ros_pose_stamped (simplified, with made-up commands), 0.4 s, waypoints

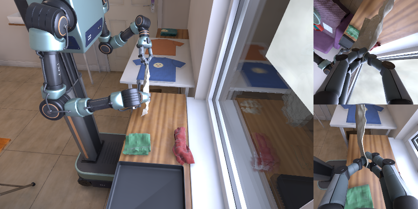R 366 -107 246, 10 79 -61, 99 -3 12, 0, tips 0 -6 146, 12 5 148, -12 0 146. L 354 119 333, 16 -62 -77, 76 57 -30, 0, tips 0 2 145, 12 -4 147, -12 -2 146. Base. Camera 488 -839 846, -6 75 -66, 100 8 1
right_pose: {position: {x: 0.3664, y: -0.1069, z: 0.2465}, orientation: {x: -0.625, y: -0.644, z: -0.353, w: 0.264}}
right_gripper: {position: 0.0000}
right_thumb: {thumb_x: 0.0000, thumb_y: -0.0059, thumb_z: 0.1459}
right_index: {index_x: 0.0115, index_y: 0.0048, index_z: 0.1481}
right_middle: {middle_x: -0.0115, middle_y: -0.0005, middle_z: 0.1462}
left_pose: {position: {x: 0.3539, y: 0.1190, z: 0.3328}, orientation: {x: 0.378, y: 0.862, z: -0.266, w: 0.207}}
left_gripper: {position: 0.0000}
left_thumb: {thumb_x: 0.0000, thumb_y: 0.0018, thumb_z: 0.1452}
left_index: {index_x: 0.0115, index_y: -0.0045, index_z: 0.1466}
left_middle: {middle_x: -0.0115, middle_y: -0.0023, middle_z: 0.1464}
base: {forward: 0.0000, left: 0.0000, turn_left: 0.000}

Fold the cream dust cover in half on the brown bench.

right_pose: {position: {x: 0.3457, y: -0.1167, z: 0.2761}, orientation: {x: -0.649, y: -0.659, z: -0.323, w: 0.202}}
right_thumb: {thumb_x: 0.0000, thumb_y: 0.0214, thumb_z: 0.1283}
right_index: {index_x: 0.0115, index_y: -0.0206, index_z: 0.1337}
right_middle: {middle_x: -0.0115, middle_y: -0.0202, middle_z: 0.1349}
left_pose: {position: {x: 0.3404, y: 0.1196, z: 0.3126}, orientation: {x: 0.496, y: 0.800, z: -0.229, w: 0.250}}
left_thumb: {thumb_x: 0.0000, thumb_y: -0.0239, thumb_z: 0.1279}
left_index: {index_x: 0.0115, index_y: 0.0158, index_z: 0.1356}
left_middle: {middle_x: -0.0115, middle_y: 0.0178, middle_z: 0.1347}
base: {forward: 0.0002, left: -0.0003, turn_left: -0.001}
